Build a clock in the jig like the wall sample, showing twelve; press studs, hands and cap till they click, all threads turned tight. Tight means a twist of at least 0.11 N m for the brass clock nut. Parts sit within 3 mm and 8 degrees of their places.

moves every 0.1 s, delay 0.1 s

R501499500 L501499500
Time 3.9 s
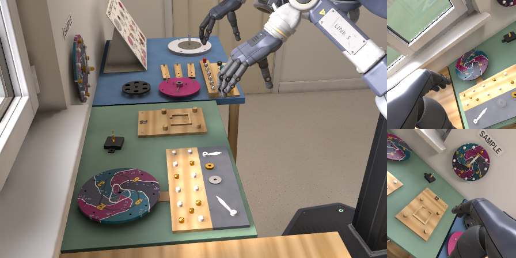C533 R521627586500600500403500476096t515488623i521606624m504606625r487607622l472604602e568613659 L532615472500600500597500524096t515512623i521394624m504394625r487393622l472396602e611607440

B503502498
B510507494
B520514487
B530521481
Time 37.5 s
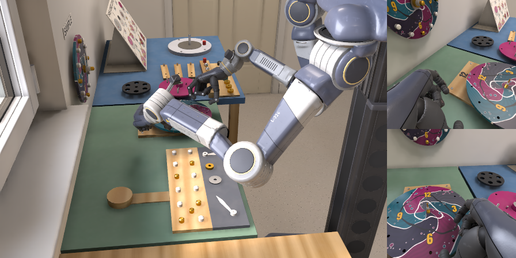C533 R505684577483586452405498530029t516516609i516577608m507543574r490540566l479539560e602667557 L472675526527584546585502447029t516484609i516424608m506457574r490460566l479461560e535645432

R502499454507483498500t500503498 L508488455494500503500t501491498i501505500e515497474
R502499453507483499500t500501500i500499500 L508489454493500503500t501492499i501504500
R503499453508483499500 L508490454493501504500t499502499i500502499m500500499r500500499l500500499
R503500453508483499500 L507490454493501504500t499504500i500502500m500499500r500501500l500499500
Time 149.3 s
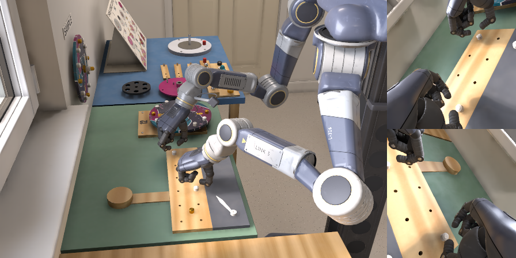C533 R484691518499600500425500434012t518528606i517566608m507544574r491540566l478539559e565668572 L502690474500600500592500460011t518472606i517434607m507457574r490460566l478461560e574638401

R501500501t500501500 L501501501t500499500
R501505501500500499500t500503499i500498499 L501506501t500497499i500502499m500500499r500500499
R501510501t500502500i500498500 L502511500499500499500t500498500i500502500m499500500r499500500
R501512500t500502499i500498499 L502513500i500502500r500500499
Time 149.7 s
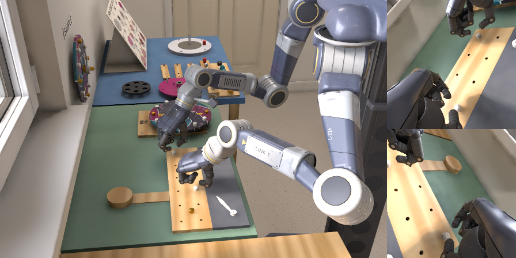C533 R484693518500600500425500434010t518530606i518565607m507544574r491540566l478539559e565668572 L502693474501600500592499460009t518470606i518435607m506457574r490460566l478461560e574639401

R501512500t500504499i501496499m500500497r499500498l501501498 L501512501t500497499i500503499m500500498r500500498l501499498
R501510500t499500500i500499500m499500500r499500500l501500500 L501509501t500501500i500501500m500499500r501500500l501500500
R501507501t500502500i500497500m500500499r500500499l500500499 L501507501t500501501i500500501r500500501
Rt500498501i500502501m500500502r500500502l500500501 Ll500500501
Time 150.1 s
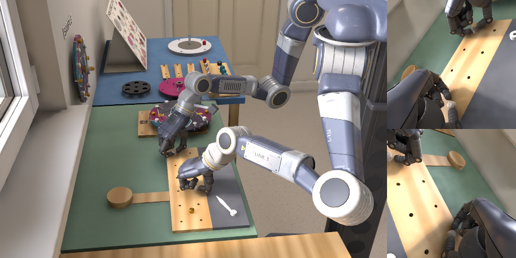C533 R484698518500600500425500434007t517531606i518562607m506544573r490540565l479539558e567668572 L502698474501600500592499460008t518470606i518437607m506456573r491460566l479461559e575640403

Ri500502501r500500501l500500501 L501501500m500500501
Rt500503501i500497501 Lt500496500i500503501
Lt500495500i500504501
Rt500504500i500496501
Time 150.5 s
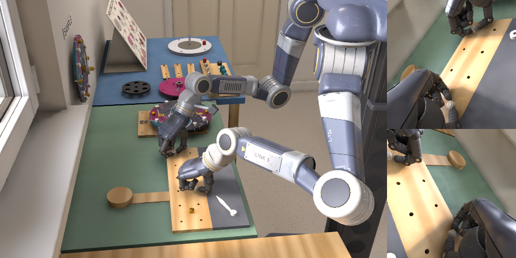C533 R484697518500600500425500434004t518533607i518561608m506544574r490540566l479539559e567668572 L502697474500600500592500460004t518467607i518439607m506457574r490460566l479461559e575640403

Rt500503500i501495501 Lt500499500i501505500
Rt500500499i500499499 Lt500503500
R501502501t500502498i500497498m500500498r500500498l500500499 Lt500501499i500501500
Rt501505496i501495496m500500497r500500497l501500497 Lt500497498i500502499m500500499r500500498l500500499
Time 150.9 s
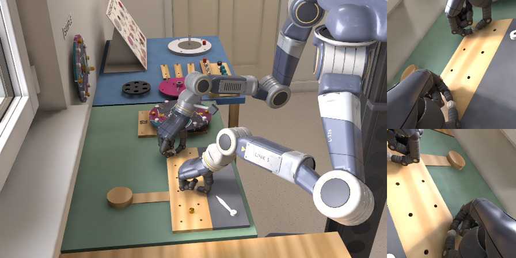C533 R483697518500600500425500434003t517533606i518559607m506544574r490540566l478539559e567668572 L502697474500600500592500460004t517468607i519441607m506457574r490460566l479461559e575640403

Ri501496498m500500497 Lt501493497i501503498m500500497r500500497l500500497
Rt501505498i501495498m500500497r500500497l501501497 Li501504498l501500497
Rm500500497r500500497 Lt501494498i501505498m500500497r500500497
Rm500500497l500500498 Lm500500497r500500497l501499498
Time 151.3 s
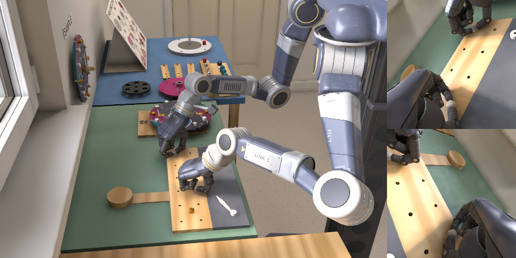C533 R483698518500600500425500434002t518534606i519559607m506544570r490540562l479540555e567668572 L502698474500600500592500460002t518466606i519441607m506456571r490460563l479461557e575640403

Rm500500497r500500497l500500498 Lm500500497l500500498
Lm500500497r500500497l500500498
Rm500500497r500501497l500501498 Lm500500497l500500498
R501499500 L501500500m500500497r500499497l500499498
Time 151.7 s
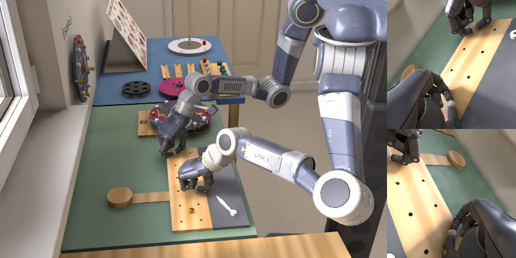C533 R483698518500600500425500434002t518534606i519559607m506544566r490540559l479540553e567668572 L502698474500600500592500460002t518466606i519441607m506456567r490460560l479460554e575640403

R501497500m500500497l500501498 L501498500
R501493501m500501498r500501499 L501493500m500500497r500499498l500499498
R502488502e495499504 L501488502500501500500
R504484508500501500500 L498484511500503500500
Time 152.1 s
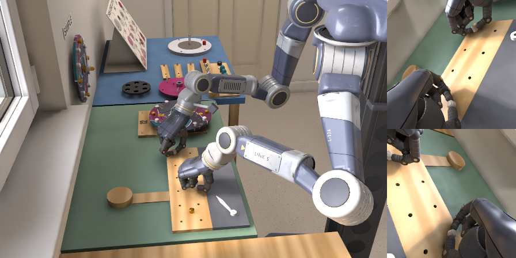C533 R484695518500600500425500434002t518534606i519559607m506545563r490541557l478541551e566668573 L502695474501600500591499459002t518466606i519441607m506456564r490459557l478459552e574639402

R506482517500503500500t500505498i501494498r499501499l500501499 L495481522500507500500m500499499r499499499l500499499
R510483528500505500500 L491481534500511500500
R514485537500506500500 L487484543500514501500e452496516
R516488542500507500500 L486488548500516501500r500498499e448494521
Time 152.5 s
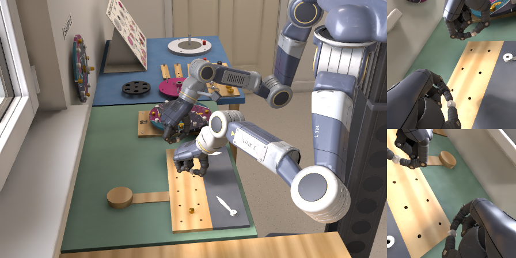C533 R487688529500600500421500439002t518534606i519559608m506545563r490542556l478542551e571669573 L497688488501600500584499446002t518466606i519441607m506455563r490458556l478458551e558638405

R517490543500508500500 L486490549500516500500e449493525
R517491543500508500500 L486491549501516500500e452492529
R517492543500507500500 L485492549501516501500e455489531
R517494543500507500500 L485493550501517501500
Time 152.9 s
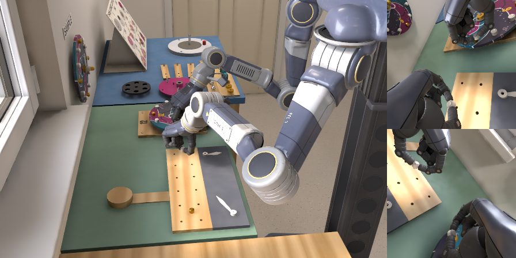C533 R493684548499600500414499449002t518534606i519559608m506545563r490542556l478542551e581670571 L490684508501600499569499427002t518466606i519441607m506455563r490457556l478458551e537634417

R516495543500508499500 L485494550501517500500
R516496543500508499500 L486495549501516500500
R517497543501508500500 L486496548500516501500
R517497542501507500500 L486497549500516501500e475487545
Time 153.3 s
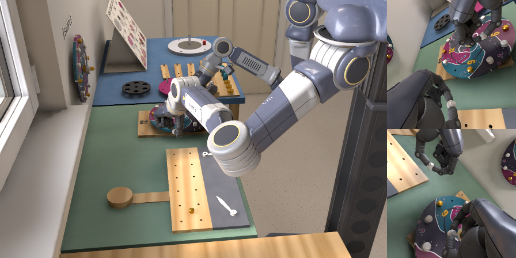C533 R499682567499600500409499459002t518534606i519559608m506545563r490542556l478542551e587670567 L482682530501600499548499412002t518466606i519441607m506455563r490457556l478458551e521629434

R516498541500507500500 L486498547501516501500e480489546
R513500535500506500500 L487501540501514501500e487494542
R510503525500505499500 L491504530501510500500e493498535
R506506513 L495506516501506500500
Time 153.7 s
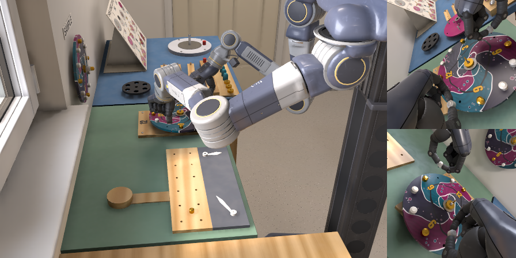C533 R504682583500600499405500468002t518534606i519559608m506545563r490542556l478542551e588670565 L476682548501600500529499404002t518466606i519441607m506455563r490457556l478458551e514626452

R503508503501501500500 L499508504
R501506499
L501501498
hold
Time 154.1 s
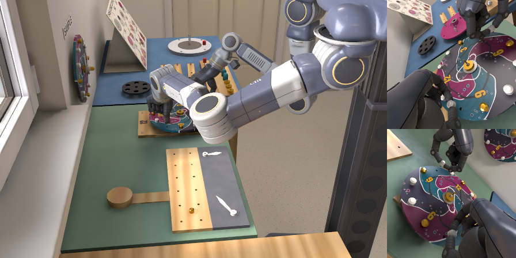C533 R505685584500600500405500469002t518534606i519559608m506545563r490542556l478542551e589670564 L475684549500600500527500404002t518466606i519441607m506455563r490457556l478458551e514627454

hold
hold
hold
R501499498 L501500498
hold
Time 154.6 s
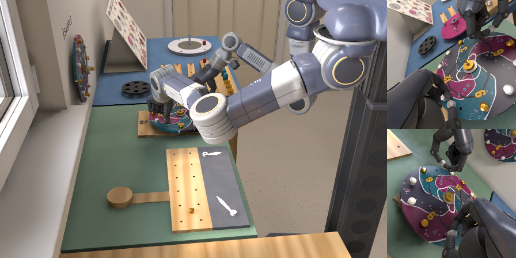C533 R505685584500600500405500469002t518534606i519559608m506545563r490542556l478542551e589670564 L475685549500600500527500404002t518466606i519441607m506455563r490457556l478458551e514627453

hold
L501499499
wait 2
R500504500 L502505500
R500509501 L503510500
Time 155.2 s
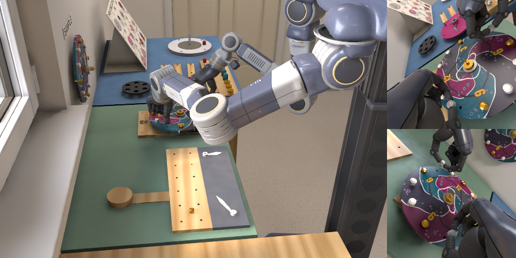C533 R505685584500600500405500469002t518534606i519559608m506545563r490542556l478542551e589670564 L475685548500600500527500404002t518466606i519441607m506455563r490457556l478458551e514627453

R500511500 L503512500
R501509500 L501509499
R501507499 L501507499
R501505499 L501505500
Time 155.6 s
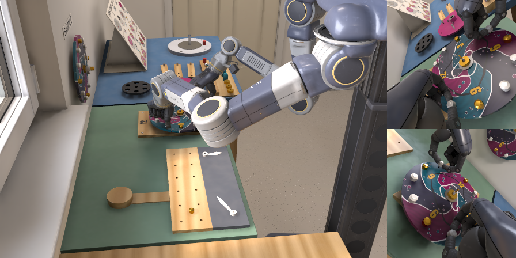C533 R505689584500600500405500469002t518534606i519559608m506545563r490542556l478542551e590670563 L476689548501600500527500404002t518466606i519441607m506455563r490457556l478458551e515629454

L501503500
hold
R501500500
hold
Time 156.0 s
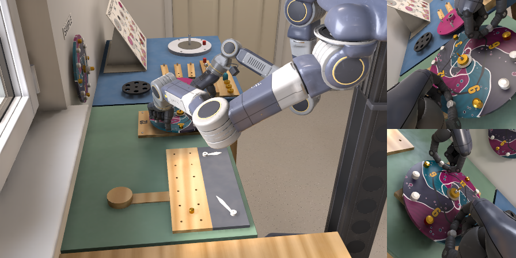C533 R505691584500600500405500469003t518534606i519558607m506545563r490542556l478542551e591670562 L476691549500600500527500404002t518466606i519441607m506455563r490457556l478458551e516630454

Rt501504499i501496498r500501500 Lt501496498i500504498
Rt500501499i500498499 Lt500499500i500501500
Rt500499500i500501500r500499500 Lt500501500i500499500
Rt500497501i500502500r500499500 Lt500502501i500498500
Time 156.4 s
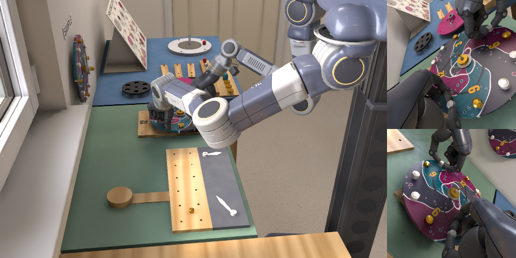C533 R505691584500600500405500469003t518534606i518559608m506545563r490542556l478542551e591670562 L476691549500600500527500404003t518467606i519441607m506455563r490457556l478458551e516630454

Rt500496501i500503500 Lt500503501i500497500
Lt500502500i500498500
R501498499t500497500i499504500m500499502r500500502l500499501 L501498499t500504500i500496500m500500501
R501493499t500498499i499504500m500499506r500500504l500499503 L501493499t499504500i499496500m500501505r500501502l500501501
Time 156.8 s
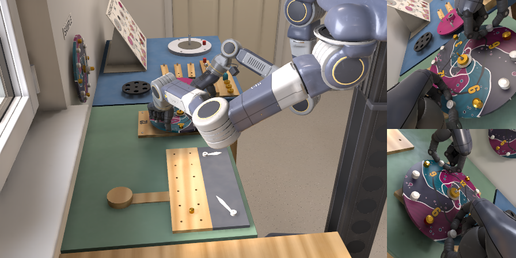C533 R505691584500600500405500469009t518529607i518562608m506544564r490542556l478542551e591670562 L476691548500600500527500404008t518470607i519438607m506455563r490457556l478458551e516630454

R501487499m500498507r500499503l501498506 L500486501500499500500m500501506r500502506l501502505
R502485496500501499500m500499507r500499506l501499503 L495480508499497500500t500501500m500500506r500502504l500502504
R504487490500503498500t500504500i501496500m500500506r500499507l501498506 L489477518497494500500t500495500i500504501m500500508r500502508l501502507e489479523
R506489481501505497500t500505500 L479481531496490499500m500500506e490476542
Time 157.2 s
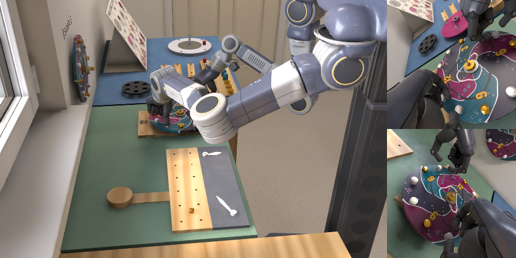C533 R505685582501600500404501471010t518529606i518565608m506543572r490540563l478540556e590670564 L473683552501600498532498405011t517472607i518435608m506456571r490459561l478461556e513625458

R509492476501507495500i501495500 L474489540495487498500i500505500e497479560
R508497478501507495500i500495500 L477500537496488499500i501506500e505486560
R506501484501505497500t500502500i500495500 L483509527497491499500t500498500i501506500
R504505490i500495500 L491513513i501505500
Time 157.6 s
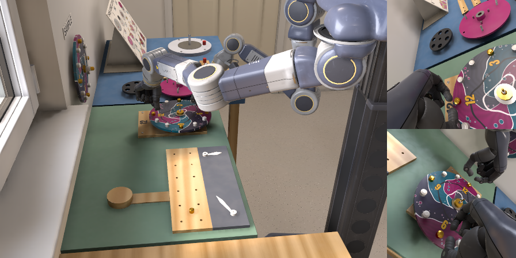C533 R508684574507600502403507479003t518533606i519559608m506543574r490540566l479539560e593669563 L463682566504600493546492411003t517467607i518441608m506456574r490460566l479461559e512618477

R502507496500501499500t500503500i501495500 L498511503t500497500i500506500
R501506498t500503500i501495500 L500506498t500497499i500505499
R500502499t500503500 Lt500497499
Rt500503500i500497500 Lt500497500
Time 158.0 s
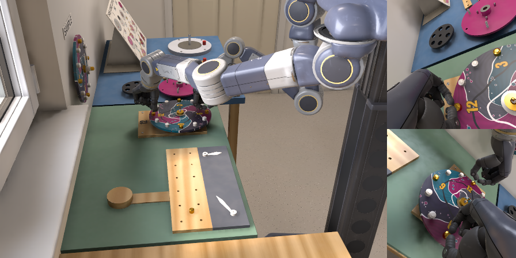C533 R509686572509600502402509481000t518537606i519552608m507543574r490540566l479539560e595669562 L462686568505600492548491412000t517464606i519448608m506456574r490460566l479461559e514619486

Rt500503500 L501500499t500497500
Rt500504500i500499500 Lt500496500i500501500
R501500499t500504500 L501500499t500496500
R501504499t500500499i500499499 L502505498t500498500i500501500
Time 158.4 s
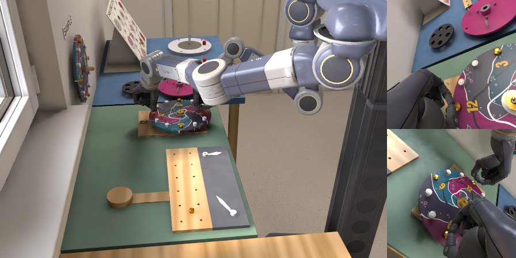C533 R509686573509600502402509481000t518540607i519552608m507543574r490540566l479539560e595669562 L461686568505600492548491412000t517460607i519448608m506456574r490460566l479461559e515619486

R501508500500499500500t500502498i500497498m500500498r500500498l500501499 L503510498500499501500t501496497i501505497m500500499r500500499
R501511500m500500497r500500497l501501498 L502512499t501498498i501504498m500500497r500500497l500500498
R501512499m500500497r500500497l501500497 L502514499t501495497i501505497
R501516499t501509496i501493496m500500497r500500497l500500497 L502517498t502489494i502511494m500500497r500500497l501500497
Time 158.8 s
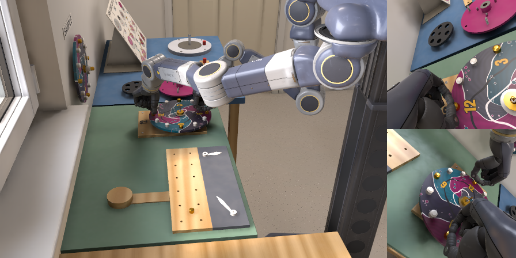C533 R509689573507600502402507480000t518539605i520550606m507543572r490540564l479539558e596668561 L461689568503600493549492413000t517460605i520449606m506456572r490460564l479461558e515620486

R502518499t502515492i503487493m500500497r500500497 L503519498t503482490i503515490m500500497r500500497
R502514499t503518491i503485491m500500497r500500497l500500498 L502516498m500500497l501499497
R502509499i501485492m500500497r500500497l501501498 L502511498i503515491m500500497r500500497
R502505500t503517492m500500497l501501498 L502507498m500500497l500499498
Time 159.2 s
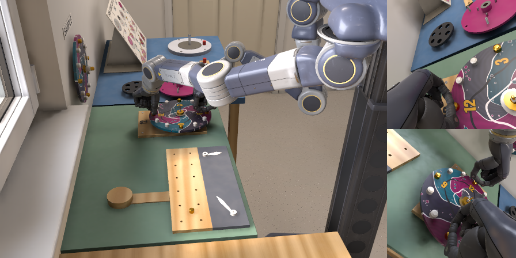C533 R509689572507600502402507480000t517540604i520550605m507543568r490540560l479540555e596669561 L461689568503600494549493413000t517460604i520449605m506456568r490460560l479460555e516621487

R502502501m500500497r500501497l501501498 L502503498m500500497r500499497l500500498
R502498501m500500497l500501498 L502499498m500500497l500499498
R502495500t503517490i503485490r500501498 L502496498i503516490m500500497r500499498
R502492500i503485489m500501498l500501498 L502493498m500499498l500499499
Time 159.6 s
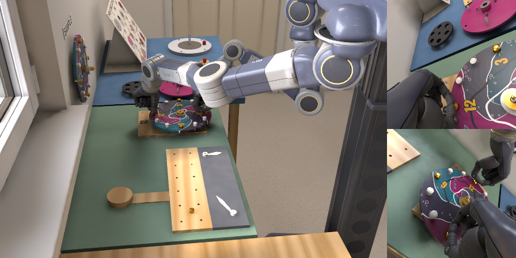C533 R509688573509600502402509480000t517541606i520550607m507543564r490541557l479541552e595669561 L462688568504600492548491413000t517459606i520450607m507456565r490459558l479459552e515621486

R501491501t503517488r500501499l500501499 L502491497m500499498r499499499l500499499
R498492510500501501500m500501499r500501499 L505492488t503482488e493497482
R494495520500503501500m500501499r500501499 L509495478500498500500r500499499l500499499e490499468
R492500525500504500500r499501499 L509499472500497500500r500499499
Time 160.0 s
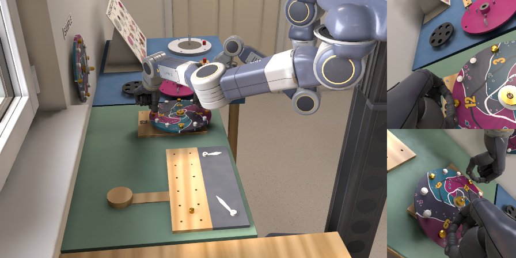C533 R507685577508600501402508482000t517541606i520550607m507545563r490542556l478542551e592670563 L464686563504600492549491414000t517459606i520450607m507455563r490458557l478458551e512620477

R492503524501503500500 L509503474500498500500i503516488r500499499
R496506515501502500500t503516490i503486490m500500499r500501499l500500499 L507507484
R500509505t502511493i502491493m500501497r500501498l500501498 L504510494t503484489i503514489m500499499r500499499l500500499
R502512500t501506496i501495496r500501498 L502511499t502489493i502509493m500499497r500499498l500499498
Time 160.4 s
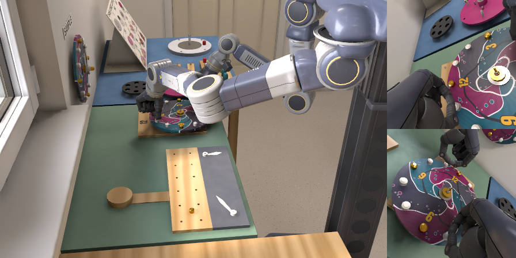C533 R505687584508600502402508485000t517541606i520550607m507545562r490543556l478542551e588670565 L466688556504600492551492414000t517459606i520450607m507455563r490457556l478458551e512622468

R501513499t501500499i500500499r500501498l500501498 L501513499t501494496i501505496r500499498
R501515499i501501500m500499502r500500501l500499501 L501517498t502488492i502510493m500500499r500499499l500499500
R500517499t501500500i500501501m500498505r500499503l501498503 L501519499499500499500t503483489i503515490m500500502r500500501l500501501
R500514499t500500501m500498506r500498505l501498504 L501516499
